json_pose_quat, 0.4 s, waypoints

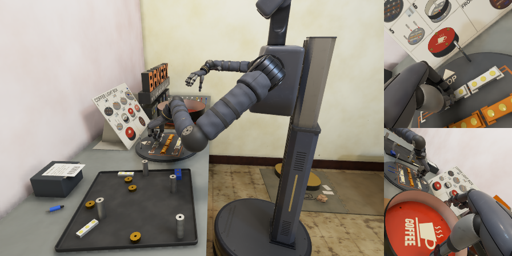R 524 -346 208, 15 41 -90, 30 85 44, 96, tips 15 -12 123, 21 106 124, 4 106 125, -13 107 122, -28 104 102. L 554 155 40, 2 0 -100, -97 -23 -2, 0, tips 15 -40 124, 16 -52 125, 6 -43 74, -10 -41 66, -21 -39 60. Base. Camera 44 1044 504, 32 -87 -37, -94 -34 0
{"right": {"position": [0.524, -0.346, 0.208], "rotation": [0.040, 0.167, 0.960, 0.221], "gripper": 0.096, "thumb": [0.015, -0.012, 0.123], "index": [0.021, 0.106, 0.124], "middle": [0.004, 0.106, 0.125], "ring": [-0.013, 0.107, 0.122], "little": [-0.028, 0.104, 0.102]}, "left": {"position": [0.554, 0.155, 0.040], "rotation": [0.005, -0.784, 0.621, -0.008], "gripper": 0.000, "thumb": [0.015, -0.040, 0.124], "index": [0.016, -0.052, 0.125], "middle": [0.006, -0.043, 0.074], "ring": [-0.010, -0.041, 0.066], "little": [-0.021, -0.039, 0.060]}, "base": [0.000, 0.000, 0.000]}

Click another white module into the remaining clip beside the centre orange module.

{"left": {"position": [0.552, 0.154, 0.022], "rotation": [0.003, -0.782, 0.623, -0.007], "thumb": [0.015, -0.049, 0.123], "index": [0.018, -0.045, 0.123], "middle": [0.006, -0.043, 0.068], "ring": [-0.010, -0.041, 0.061], "little": [-0.020, -0.040, 0.055]}, "base": [0.000, 0.000, -0.001]}
